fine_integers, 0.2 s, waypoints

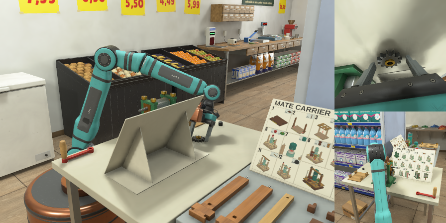R 733 132 838, -8 -47 -88, 98 -18 0, 82. Base. Camera 1225 -1089 1401, -45 83 -31, 88 48 0
73313,13179,83804,21281,17807,-5311,8203,0,0,0

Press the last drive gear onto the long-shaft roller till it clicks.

73267,13179,83805,21272,17805,-5343,2483,-3,-10,-3
